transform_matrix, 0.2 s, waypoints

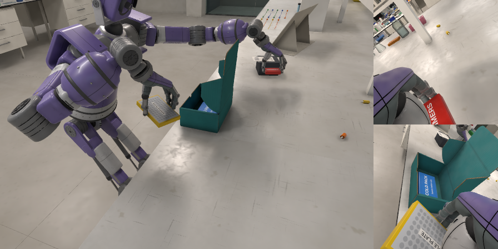R 385 -231 1070, -3 -6 -100, 47 88 -7, 80, tips 15 0 125, 21 94 126, 5 95 125, -12 90 121. L 683 426 988, 1 0 -100, -97 -25 -1, 70, tips 16 -9 125, 21 -95 127, 4 -93 125, -12 -93 121. Base. Camera 744 -869 1479, -32 77 -55, 93 36 -2
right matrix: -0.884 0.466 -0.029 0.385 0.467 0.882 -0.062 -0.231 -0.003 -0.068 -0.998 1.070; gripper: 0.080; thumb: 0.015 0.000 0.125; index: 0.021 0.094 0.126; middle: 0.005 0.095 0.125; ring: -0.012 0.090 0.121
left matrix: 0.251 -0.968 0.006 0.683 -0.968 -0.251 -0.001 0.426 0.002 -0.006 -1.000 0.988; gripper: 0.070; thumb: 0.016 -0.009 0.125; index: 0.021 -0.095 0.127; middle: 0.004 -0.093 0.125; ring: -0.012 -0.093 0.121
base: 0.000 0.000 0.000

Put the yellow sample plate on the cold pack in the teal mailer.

right gripper: 0.065; thumb: 0.016 0.021 0.125; index: 0.020 0.080 0.127; middle: 0.005 0.087 0.125; ring: -0.012 0.089 0.121
left matrix: 0.217 -0.976 0.002 0.668 -0.976 -0.217 0.000 0.418 0.001 -0.002 -1.000 1.028; gripper: 0.056; thumb: 0.015 -0.029 0.123; index: 0.021 -0.090 0.128; middle: 0.004 -0.083 0.124; ring: -0.012 -0.088 0.122
